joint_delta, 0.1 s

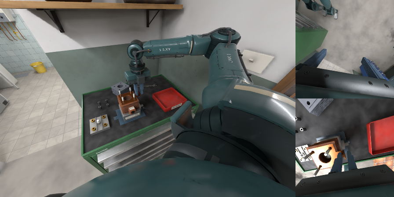R joints 124 67 -122 112 -78 85 62, 407 -323 139, 0 0 -100, -34 -94 0, 16. L joints 1 116 14 106 119 -96 21, 351 416 275, 0 0 -100, 0 100 0, 110. Torso joints 488. Base. Head -46 42. Camera 88 -60 462, 52 -53 -67, -72 -70 0

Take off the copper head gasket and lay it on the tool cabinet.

R499498500499500499501484 B500500500 E500500
